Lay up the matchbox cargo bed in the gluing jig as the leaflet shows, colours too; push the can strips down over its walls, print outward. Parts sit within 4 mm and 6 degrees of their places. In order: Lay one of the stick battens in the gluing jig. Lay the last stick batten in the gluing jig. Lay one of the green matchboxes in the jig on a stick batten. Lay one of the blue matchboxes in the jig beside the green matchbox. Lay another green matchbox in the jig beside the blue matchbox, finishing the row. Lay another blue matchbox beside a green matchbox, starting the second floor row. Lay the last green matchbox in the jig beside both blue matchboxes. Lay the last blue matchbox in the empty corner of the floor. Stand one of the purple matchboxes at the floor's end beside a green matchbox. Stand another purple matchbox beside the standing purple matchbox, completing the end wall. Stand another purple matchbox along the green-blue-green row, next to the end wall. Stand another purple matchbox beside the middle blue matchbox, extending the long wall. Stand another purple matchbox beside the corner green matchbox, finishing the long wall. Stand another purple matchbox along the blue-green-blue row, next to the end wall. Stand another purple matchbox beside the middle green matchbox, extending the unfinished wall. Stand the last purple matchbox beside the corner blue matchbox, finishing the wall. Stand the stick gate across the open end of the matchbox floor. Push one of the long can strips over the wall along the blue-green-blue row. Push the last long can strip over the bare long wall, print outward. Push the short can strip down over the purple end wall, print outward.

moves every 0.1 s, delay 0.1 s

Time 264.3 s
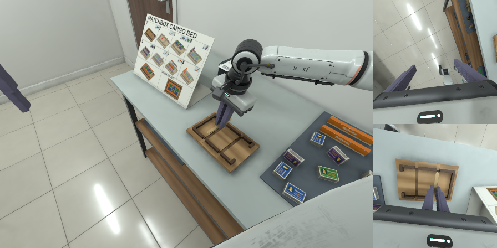C548 R531615353492599510439487579010e604541313 L408557307500600500593500537128e386502236 E478548

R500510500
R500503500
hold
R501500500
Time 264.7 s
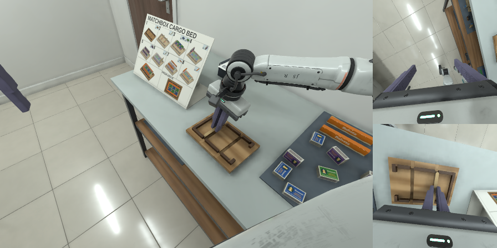C548 R530620354491599511438486577010e602543314 L408557307500600500593500537128e385502236 E478548

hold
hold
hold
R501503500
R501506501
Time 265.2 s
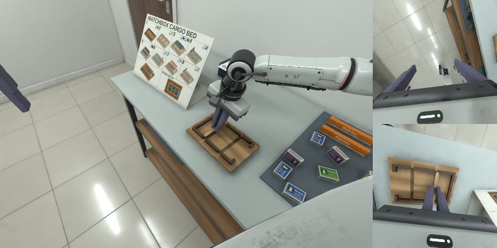C548 R530620354491599511438486577010e603543313 L408557307500600500593500537128e385502236 E478548

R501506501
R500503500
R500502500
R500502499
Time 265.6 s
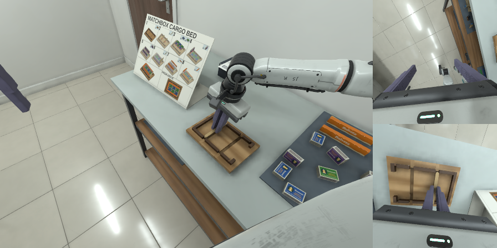C548 R530622354491599511438486577010e603544313 L408557307500600500593500537128e385502236 E478548

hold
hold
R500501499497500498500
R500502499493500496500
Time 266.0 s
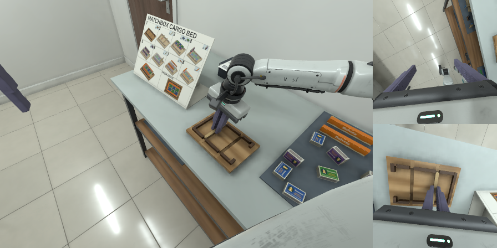C548 R530623354491599510438487577010e603544313 L408557307500600500593500537128e385502236 E478548

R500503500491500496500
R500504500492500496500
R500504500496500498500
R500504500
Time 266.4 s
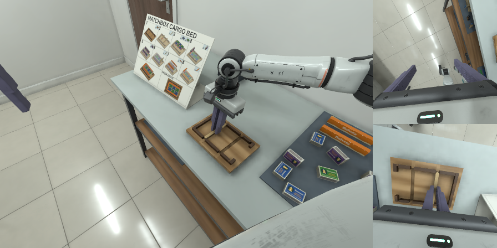C548 R530624354497600498438500578010e596545317 L408557307500600500593500537128e385502236 E478548

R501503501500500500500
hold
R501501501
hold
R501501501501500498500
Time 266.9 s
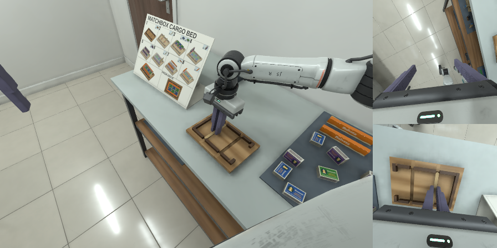C548 R530625354497600498437500578010e596545317 L408557307500600500593500537128e385502236 E478548

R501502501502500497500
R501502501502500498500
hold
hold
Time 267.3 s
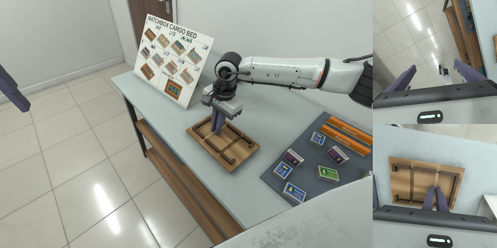C548 R531626354500600500437500578010e595546318 L408557307500600500593500537128e386502236 E478548

R501500501500500500507
hold
hold
hold
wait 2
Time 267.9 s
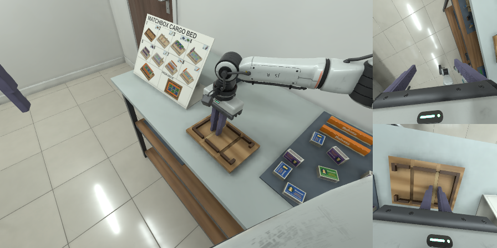C548 R531626355500600500437500578017e595545318 L408557307500600500593500537128e385502236 E478548

R500496500
R500488499
R503477500500501500500
R508469501500502500500
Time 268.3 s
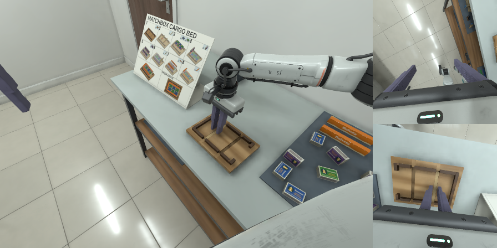C548 R531622354500600500438500578017e595545318 L408557307500600500593500537128e385502236 E478548

R521472503500507499500
R538485504500514499500
R549495505501519499500
R551499506501520499500
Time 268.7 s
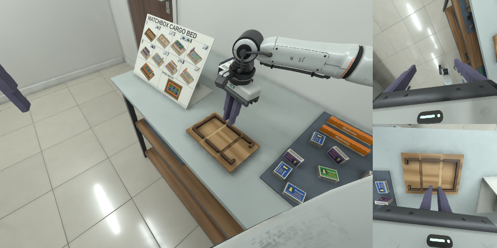C548 R543612356501600500450500587017e603540314 L408557307500600500593500537128e386502236 E478548

R551500506501520499500
R551501506501520499500
R551501506501520498500
R552500506501520498500
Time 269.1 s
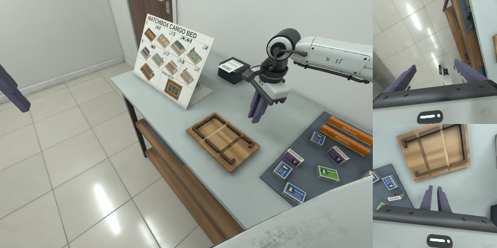C548 R566612358502600502479499598017e615539304 L408557307500600500593500537128e385502236 E478548

R552500506501520499500
R551500506502520499500
R551500506502520499500
R551500506502520499500
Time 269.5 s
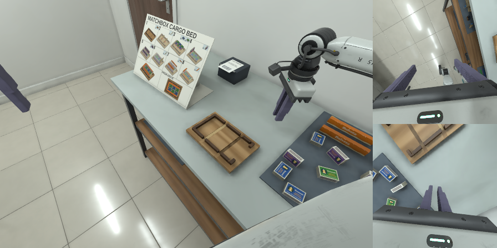C548 R586612361504600503507497600017e623538295 L408557307500600500593500537128e385502236 E478548

R551500506502520499500
R552500506502520499500
R551500506502520499500
R551500506502520499500
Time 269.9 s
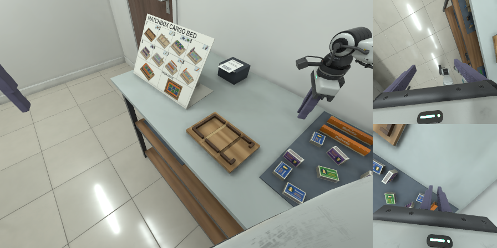C548 R612612363506600504541494591017e627537289 L408557307500600500593500537128e385502236 E478548

R551500506502520499500
R552500506503520499500
R551500507503520499500
R551499507503520499500
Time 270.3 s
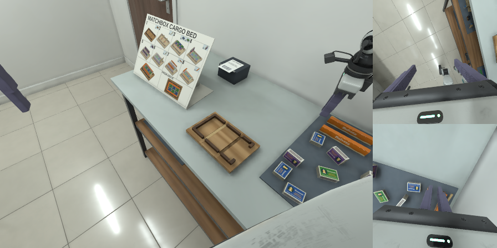C548 R635612366508600505567491574017e627537288 L408557307500600500593500537128e385502236 E478548

R550501506503519499500e492499513 Le500500500
R548505506502518499500
R538512506502514498500
R522524503501507498500
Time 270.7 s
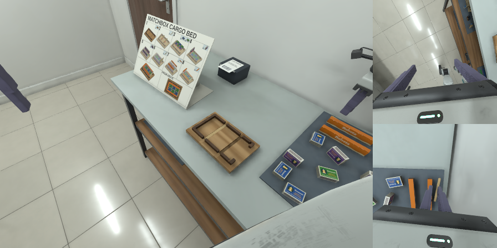C548 R655613368509599505584490554017e623538295 L408557307500600500593500537128e385502236 E478548

R510528502
R504524501
R501515501
hold
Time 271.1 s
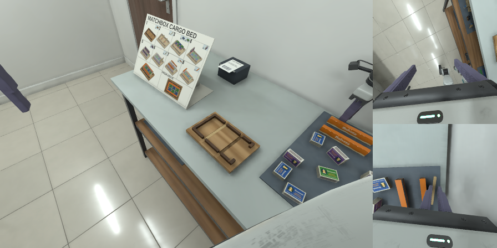C548 R661625369511599505587488548017e618543301 L408557307500600500593500537128e385502236 E478548

hold
hold
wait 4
R498503500500499500500
R497505500500498500500
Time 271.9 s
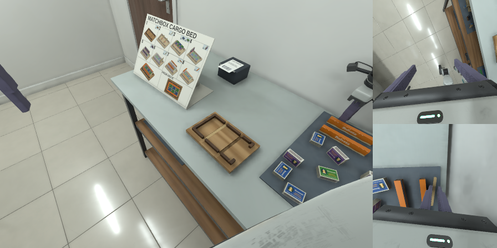C548 R661625369511599506587488549017e617544301 L408557307500600500593500537128e385502236 E478548

R498507500500498500500
R500507500
R500505501
hold
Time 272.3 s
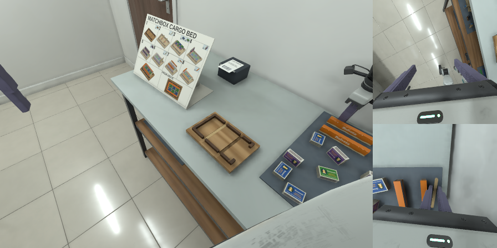C548 R660628369511599506585488551017e617545301 L408557307500600500593500537128e385502236 E478548

hold
R500500500500500500492
hold
hold
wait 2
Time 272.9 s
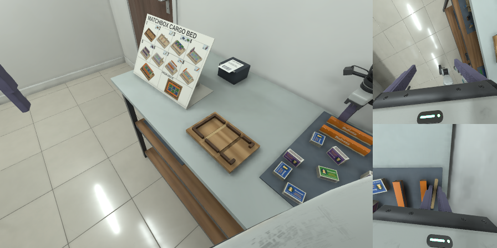C548 R660628369511599506585488551017e617545301 L408557307500600500593500537128e385502236 E478548

hold
hold
hold
R500491500
R500480500
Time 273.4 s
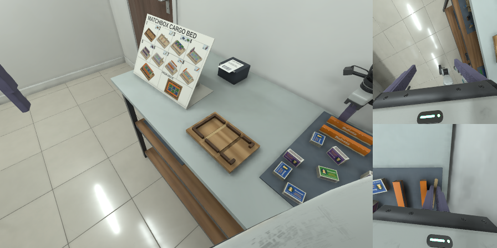C548 R660628369511599506585488551009e617545301 L408557307500600500593500537128e385502236 E478548

R498469499
R494464497500499500500
R480472494499493501500
R466484491499487501500
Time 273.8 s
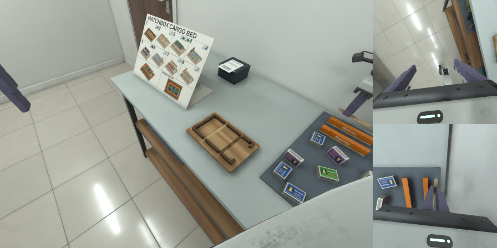C548 R658615369511599506584487552009e622539296 L408557307500600500593500537128e385502236 E478548

R456493488499482501500
R450498486498480501500
R447500485498479502500
R447501485498478502500
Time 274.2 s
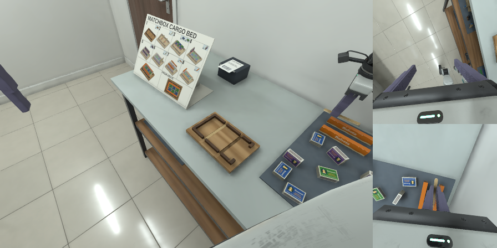C548 R638611363508599507567489574009e629536285 L408557307500600500593500537128e385502237 E478548

R448501485499478502500
R447501486499478502500
R447501486499478502500
R447501485499478502500
